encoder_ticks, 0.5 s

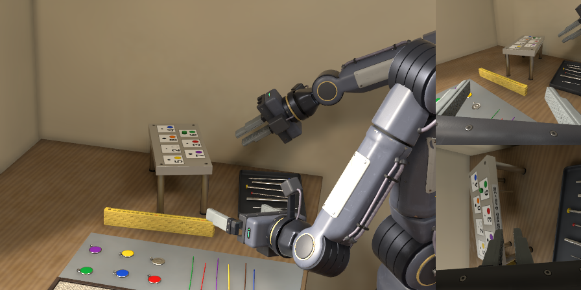R joints -53 39 -24 92 3 11 71, 560 126 150, 64 46 -62, -37 -52 -77, 15. L joints 70 -8 -7 141 84 76 19, 316 375 140, 97 -17 -17, -20 -97 -15, 110. Torso joints 374. Camera -488 1219 760, 66 -64 -39, -68 -73 6
1443,2488,1778,3098,2087,2170,2858,15,2848,1963,1967,3647,3009,2915,2267,110,374

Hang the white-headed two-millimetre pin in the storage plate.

1373,2481,1697,3110,2217,2309,3166,15,2848,1963,1967,3647,3009,2915,2266,110,375
